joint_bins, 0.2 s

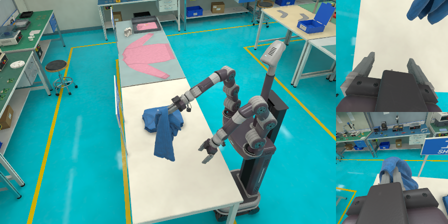R joints -23 15 -4 93 -41 11 43, 609 7 559, 90 23 -37, 25 -97 0, 11. L joints -3 -14 34 125 27 5 -26, 408 164 264, 51 -6 -86, -6 -100 3, 94. Torso joints 743. Base. Camera 780 1105 1536, -12 -74 -66, -98 20 -4

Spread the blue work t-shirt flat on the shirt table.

128 130 130 127 125 128 132 17 127 126 133 127 133 124 123 255 128 128 128 128
